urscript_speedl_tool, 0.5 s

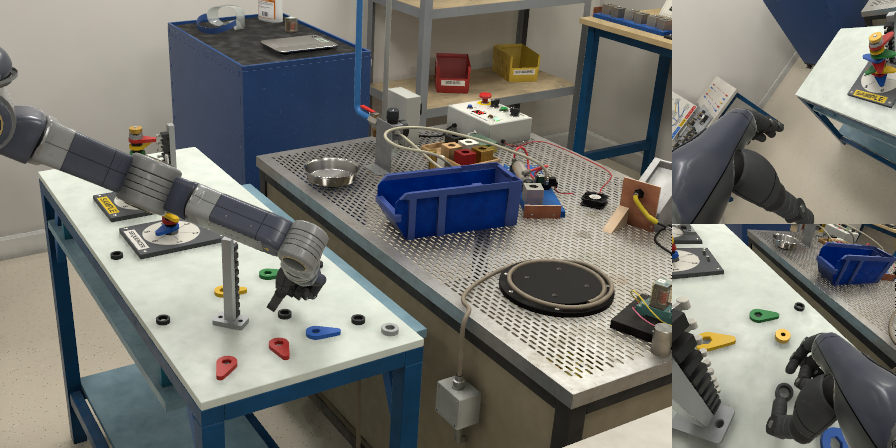R -91 852 1524, -38 91 16, 38 0 92, 18, tips 17 23 107, 17 70 108, 6 44 74, -10 40 66, -21 39 59. L -727 544 1793, 0 100 0, 5 0 -100, 96, tips 15 12 123, 21 -106 124, 4 -106 125, -13 -107 122, -28 -104 102. Base. Camera 886, 1 41 91, 100 -2 0

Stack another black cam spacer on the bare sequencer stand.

speedl(in_tool([-0.013, -0.001, 0.012, -0.01, 0.00, 0.01]), a=5) # right
rq_move(205) # right
set_thumb([0.000, 0.000, 0.000]) # right
set_index([0.000, 0.000, 0.000]) # right
set_middle([0.000, 0.000, 0.000]) # right
set_ring([0.000, 0.000, 0.000]) # right
set_little([0.000, 0.000, 0.000]) # right
speedl(in_tool([0.000, 0.000, 0.000, 0.00, 0.00, 0.00]), a=5) # left
rq_move(0) # left
set_thumb([0.000, 0.000, 0.000]) # left
set_index([0.000, 0.000, 0.000]) # left
set_middle([0.000, 0.000, 0.000]) # left
set_ring([0.000, 0.000, 0.000]) # left
set_little([0.000, 0.000, 0.000]) # left
set_base([0.000, 0.000, 0.000])
